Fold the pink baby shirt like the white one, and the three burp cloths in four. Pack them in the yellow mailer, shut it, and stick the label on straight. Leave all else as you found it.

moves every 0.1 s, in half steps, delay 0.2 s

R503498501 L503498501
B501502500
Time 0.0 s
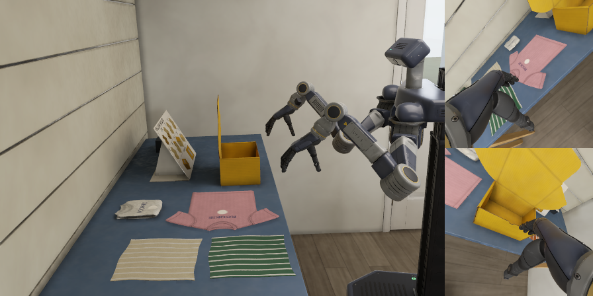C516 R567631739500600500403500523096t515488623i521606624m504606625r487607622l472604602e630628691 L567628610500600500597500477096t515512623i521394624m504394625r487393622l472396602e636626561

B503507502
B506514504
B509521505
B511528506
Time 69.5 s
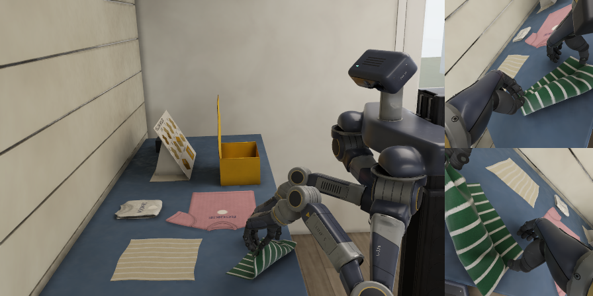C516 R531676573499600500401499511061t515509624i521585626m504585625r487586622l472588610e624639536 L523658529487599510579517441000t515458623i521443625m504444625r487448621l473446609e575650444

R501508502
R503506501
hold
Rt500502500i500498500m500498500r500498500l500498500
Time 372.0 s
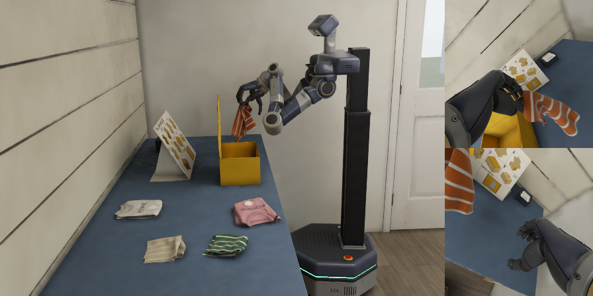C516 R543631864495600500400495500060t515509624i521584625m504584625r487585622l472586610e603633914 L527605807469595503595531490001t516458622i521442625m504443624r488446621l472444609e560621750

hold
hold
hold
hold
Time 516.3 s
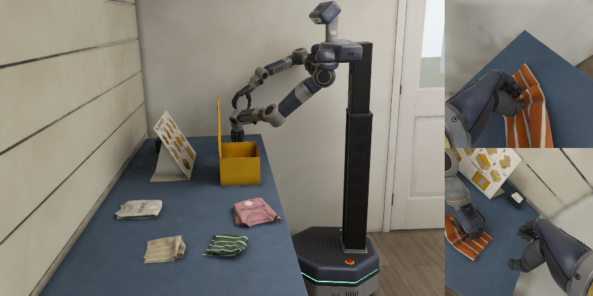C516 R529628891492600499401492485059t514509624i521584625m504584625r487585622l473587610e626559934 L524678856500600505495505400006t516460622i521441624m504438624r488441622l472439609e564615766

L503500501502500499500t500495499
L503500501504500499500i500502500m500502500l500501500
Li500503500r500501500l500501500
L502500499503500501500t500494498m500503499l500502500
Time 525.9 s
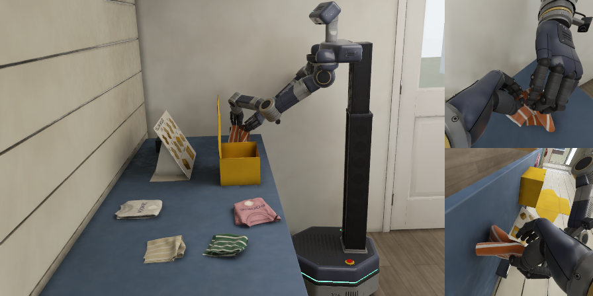C516 R535655867414550502498500400044t515518624i521576625m504577625r487577622l473580610e633588932 L524651869501598517496518402002t516459623i521442625m504443625r487445622l472444609e559608768

Rt500507499i500495499m500498499
Rt500502500i500499500m500499500
Rt500506499i500497500m500498500r500497500l500497500
Rt500498500i500501500m500501500
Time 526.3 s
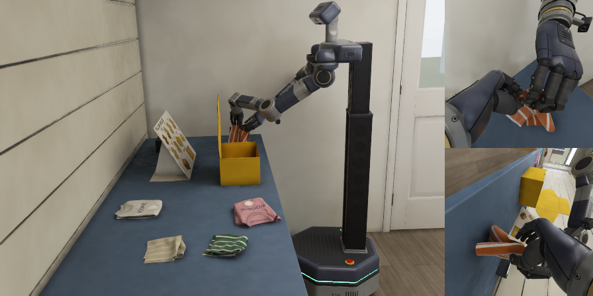C516 R535655867413550502498500400035t515523624i521572625m504575625r487575622l473576610e633588932 L524651869501598517496518402002t516459623i521442625m504443625r487445622l472444609e559608768

Rt500504500i500498500m500499500
Rt500498501i500499500m500497500
Rt500502500m500499500r500496500l500496500
Rt500507499i500495500m500498500r500495500l500495500
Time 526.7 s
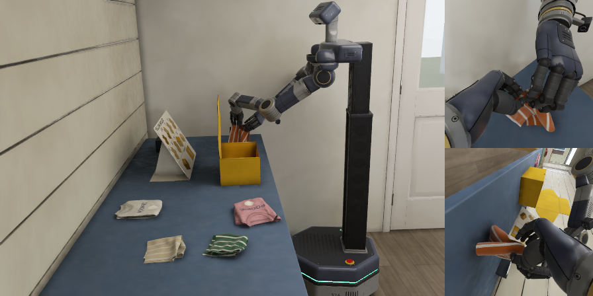C516 R535655867414550502498500400033t515525624i521571625m504574625r487572622l473574610e633588932 L524651869501598517496518402002t516459623i521442625m504443625r487445622l472444609e559608768

Rt500501500i500497500m500496500r500498500l500498500
Rt500501500i500499500m500499500r500498500l500498500
Rt500505499i500498499m500498500r500497500l500497500
Rt500501500i500497500m500496500r500498500l500498500
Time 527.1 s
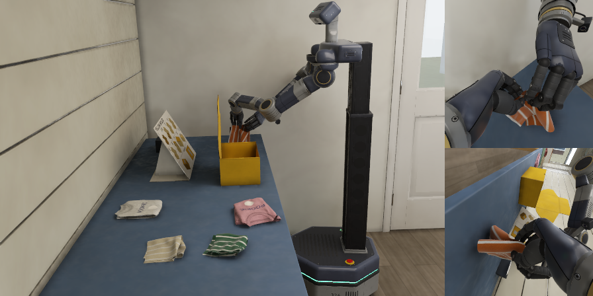C516 R535655867414550502498500400027t515527624i521568625m504570625r487568622l473570610e633588932 L524651869501598517496518402002t516459623i521442625m504443625r487445622l472444609e559608768

hold
Rt500497501i500502501m500501500r500498500l500498500
Rt500504500i500499500m500500499r500497500l500497500
Rt500500501i500499500m500498500r500500499l500500499
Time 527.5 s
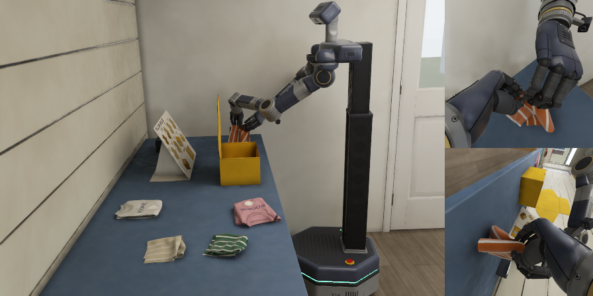C516 R535655867414550502498500400022t515529624i521565625m504567625r487566622l473568610e633588932 L524651869501598517496518402002t516459623i521442625m504443625r487445622l472444609e559608768

Rt500503499i500497499m500498500r500497500l500497499
Rt500501500i500497500r500499500l500499500
Rt500501500i501500500m500501500r500497500l500497500
Rt500505499i500499500m500499500
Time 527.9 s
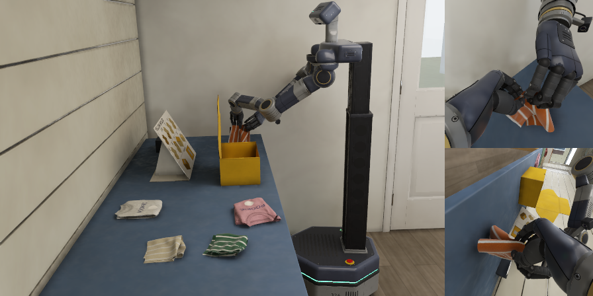C516 R535655867414550502498500400019t515531624i521564625m504567625r487563622l473565609e633588932 L524651869501598517496518402002t516459623i521442625m504443625r487445622l472444609e559608768

Rt501510498i500496499m500498500
Rt501512496i499494498m500497499r500499500
Rm500497499r500499500l500499500
Rt500505498i500497499r500498500l500498500
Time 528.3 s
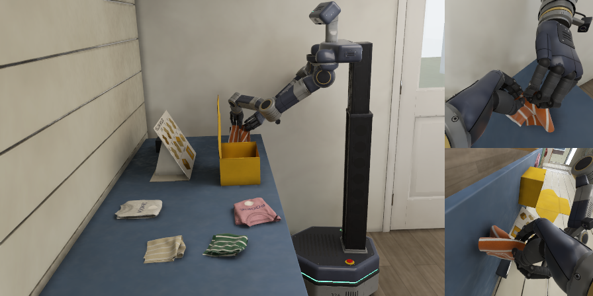C516 R535655867414550502498500400008t516539622i521560624m504565625r487561621l473563609e633588932 L524651869501598517496518402002t516459623i521442625m504443625r487445622l472444609e559608768

hold
Rt500502500m500499500
hold
Ri500498500
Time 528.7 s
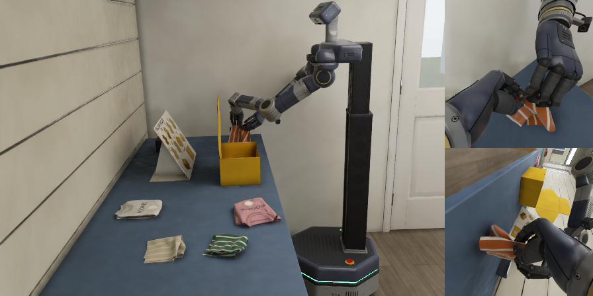C516 R535655867414550502498500400003t516542621i521559624m504563624r487559621l473561609e633588932 L524651869501598517496518402002t516459623i521442625m504443625r487445622l472444609e559608768

Rt500503499i500497500m500499500r500499500l500499500
hold
Rt500504499m500498500l500499500
Ri500497499r500499500l500499500
hold
Ri500496499r500499500l500499500
Rt500505499m500499500r500499500
R504492499500500494500
R504488501500500487500m500498500r500499500l500499500
R504486501499500485500t500505498i499495499r500499500
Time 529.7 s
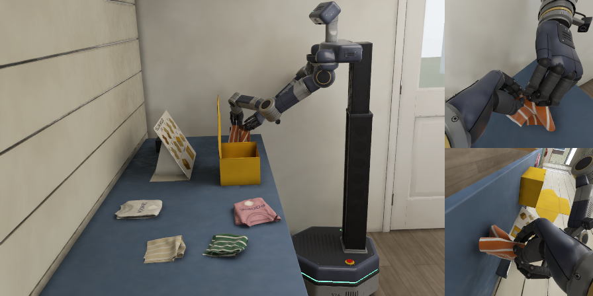C516 R535655867414551502498500400002t516542622i521558625m504561624r487557621l473559609e633588932 L524651869501598517496518402002t516459623i521442625m504443625r487445622l472444609e559608768

R504486499499500485500t500506498r500498500l500498500
R504486501501500485500i500494498m500498499
R504486501501500485500i500494498m500498499
R502490499
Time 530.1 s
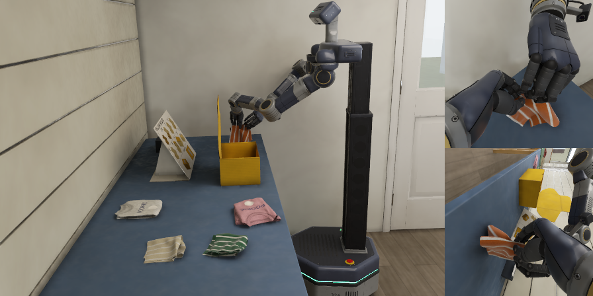C516 R536652868421561502498500400002t516542622i521558625m504560625r487555621l473557609e625574934 L524651869501598517496518402002t516459623i521442625m504443625r487445622l472444609e559608768

hold
hold
hold
hold
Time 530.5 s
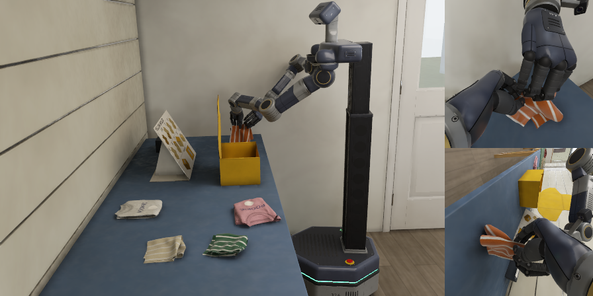C516 R536651868423564502498500400002t516542623i521558625m504560624r487555621l473557609e622570933 L524651869501598517496518402002t516459623i521442625m504442625r487445622l472444609e559608768

hold
hold
hold
hold
R503500497 L501502497498500501500i500505498
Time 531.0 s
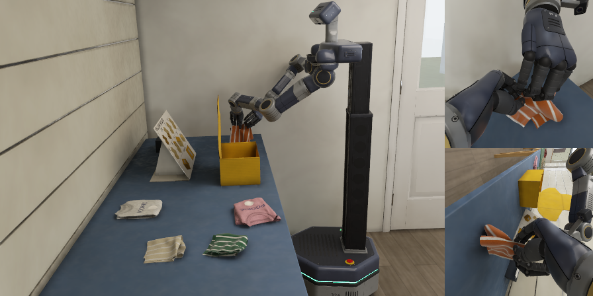C516 R536651868423564502498500400002t516542623i521558625m504560624r487555621l473557609e622570933 L524651869501598518496518402002t516459623i521442625m504442625r487445622l472444609e559608768

R503502497 L501506497496500501500t500497499i500503499m500500499r500499500l500498500
R502502499 L502508499494500502500t499505501i500498500m500497500r500494500l500494500
R502502499 L502508499494500500500t499510502i500496501m500495501r500492499l501493500
R503504497 L504508499494500500500t499513502i500492501m500493501r500492499l500492500
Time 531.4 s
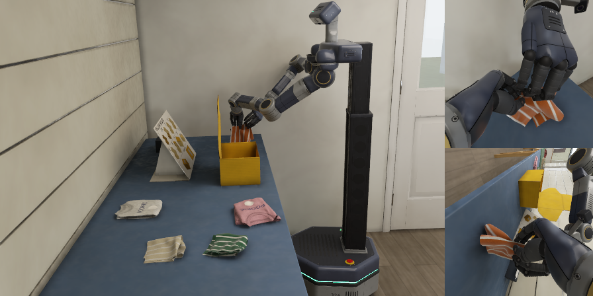C516 R536652868423564502498500400002t516542623i521558625m504560624r487555621l473557609e622571933 L524653869501599515495515401003t516460623i521442625m504442624r487443622l472442609e559608769

R501504497 L504506499494500500500t500508501i500495500m500496500l500495500
R501502497 L504506499t500507500i500494500m500494500r500494500l500493500
R501502497 L501506497496500501500t500502500i500498500m500498500r500497500l500497500
R501504497 L501508497494500502500t500505500i500495500m500495500r500494500l500494500
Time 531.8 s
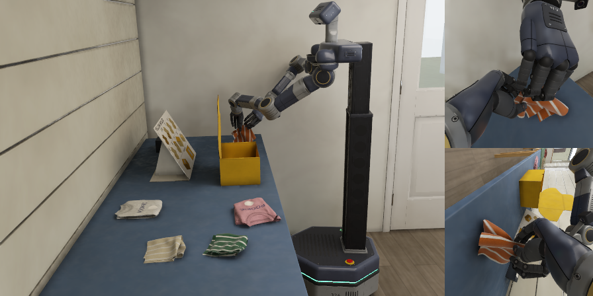C516 R536652868423564502498500400002t516542623i521558625m504560624r487555621l473557609e622572933 L524655869501599511495511401021t515472624i521435625m504435625r487435621l472433609e559607771

R501504497 L501508497494500500500t500503500i500497500r500497500l500497500
R502504499 L502508499494500500500t500504500i500496500m500496500r500496500l500496500
R502502499 L502506499
L503502497498498501500
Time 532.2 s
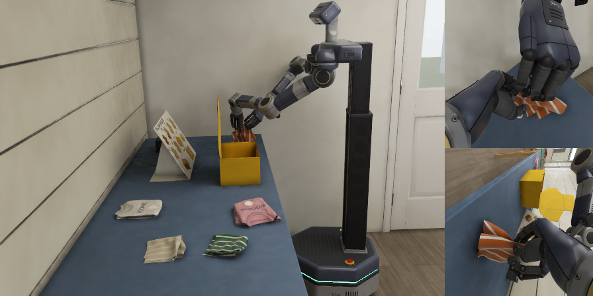C516 R536654868423564502498500400002t516542623i521558625m504560624r487555621l473557609e622573933 L524657869501600507495507400030t515475624i521431625m504431625r487430621l472428609e559606773

L503500497
hold
hold
hold
L501502497
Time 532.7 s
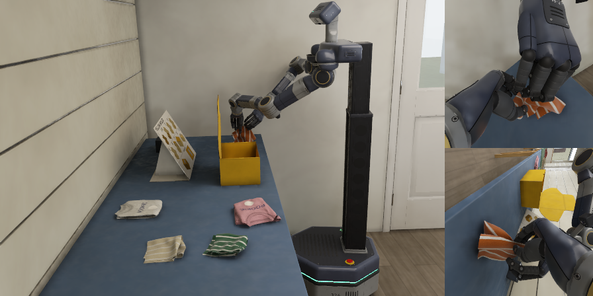C516 R536654868423564502498500400002t516542623i521558625m504560624r487555621l473557609e622573933 L524657869500600505496505400033t515477624i521429625m504429625r487428621l472427609e559605774

L499508496i500501500m500501500r500501500
L499510496
L501510497t500499500
hold
hold
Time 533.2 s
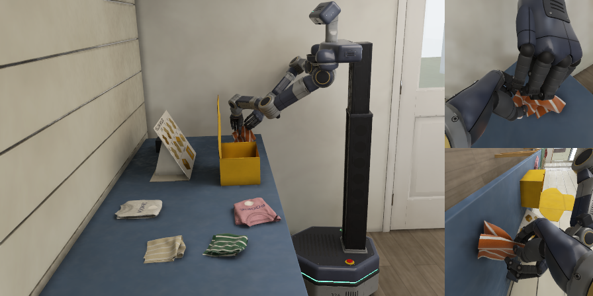C516 R536654868423564502498500400002t516542623i521558625m504560624r487555621l473557609e622573933 L524659869500600505496505400033t515477624i521430625m504430625r487429621l472427609e560606774

Lr500503500l500503500
Lt500495499i500503500m500501500
Lt500498500m500502500
Lt500495499
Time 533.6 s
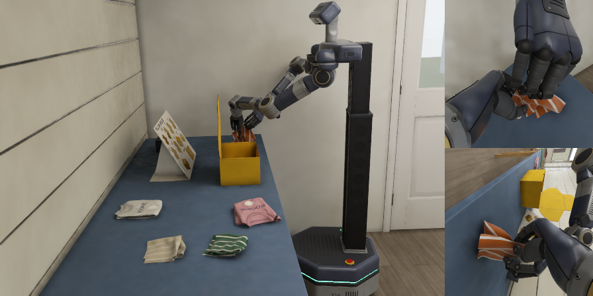C516 R536654868423564502498500400002t516542623i521558625m504560624r487555621l473557609e622573933 L524660869500600505496505400030t515476624i521430625m504430625r487431621l472429609e560606774

Lt500499500i500503500m500503500r500503500l500503500
Lt500498500m500501500
Lt500495499i500504499m500502499r500505500l500506500
Lt500500501i500501500m500501500
Lt500496499i500503499m500502500r500505500l501505500
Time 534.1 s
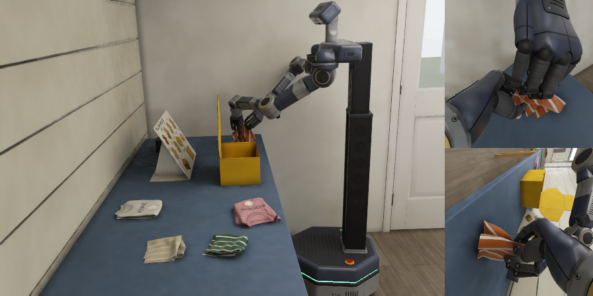C516 R536654868423564502498500400002t516542623i521558625m504560624r487555621l473557609e622573933 L524660869500600505496505400023t515472624i521435625m504433625r487434621l472432609e560606774

Lt501492498i500505499m500503500
Lt501489497i500507498m500504499r500503500l500503500
hold
Lt500495499i500504500m500503500r500502500l500502500
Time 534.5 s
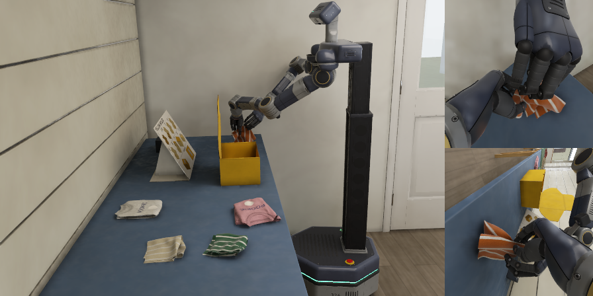C516 R536654868423564502498500400002t516542623i521558625m504560624r487555621l473557609e622573933 L524660869500600505496505400013t516465623i521439624m504436625r487440621l473438609e560606774

hold
Lt500497500m500502500r500502500l500502500
Lt500496499i499504499m500503499r500503500l500503500
Lr500503500
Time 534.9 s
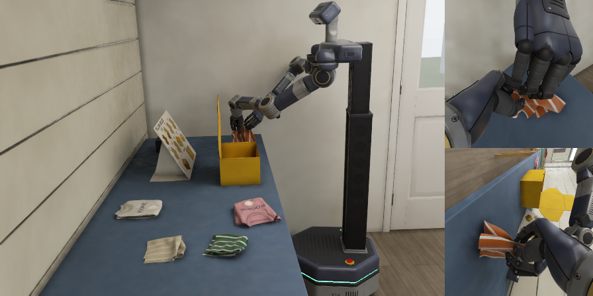C516 R536654868423564502498500400002t516542623i521558625m504560624r487555621l473557609e622573933 L524660869500600505496505400004t516460622i521443624m504439625r487442621l473440609e560606774

Lt500496499i500504499m500503500r500503500l500502500
Li500504499
Lt501495499l500501500
Lt500494498i500505498r500502500l500502500
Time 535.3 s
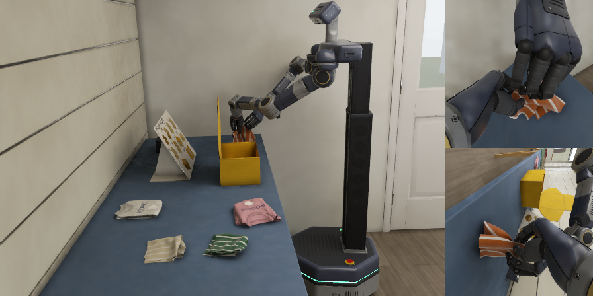C516 R536654868423564502498500400002t516542623i521558625m504560624r487555621l473557609e622573933 L524660869500600505496505400002t516460622i521444625m504442624r487445622l472443609e560606774

Lm500502499
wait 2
L501496497t500494498
R501494497 L501490496502500499500
R501488497 L501482496504500501500
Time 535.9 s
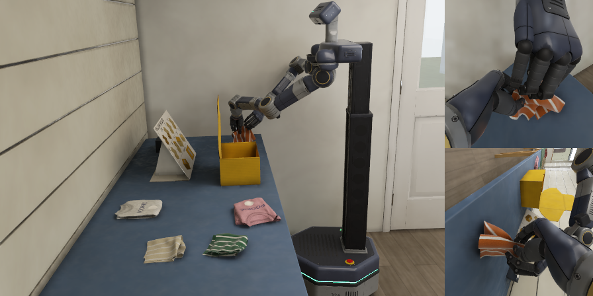C516 R536654868423564502498500400002t516542623i521558625m504560624r487555621l473557609e622573933 L524660869500600505496505400001t516459622i521443624m504443624r487446622l472445609e560606774

R501486497 L501478497504500501500i499506499
R503486497 L501478497
R503486497 L501478497504500499500
R502486499 L501478497504500501500i500506498m501502500r500501500l500501500
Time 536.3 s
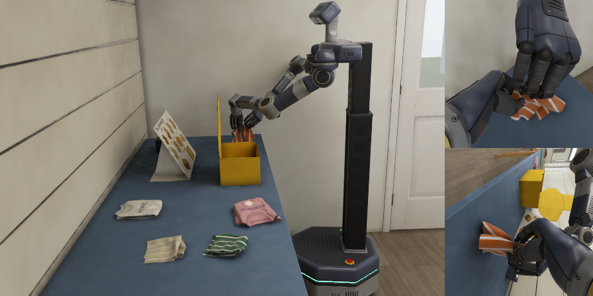C516 R536652868423564502498500400002t516542623i521558625m504560624r487555621l473557609e622571933 L523657869500600507496507400001t516459622i521443625m504443624r487446622l472445609e559606773

R502486499 L501478497504500501500t501493498
R501486497 L501478496504500501500i500506498e491490492
R501486497 L501476496504500499500t500492498r500501500e494490494
R501486497 L501478496504500499500m500502499l500501500e497494497
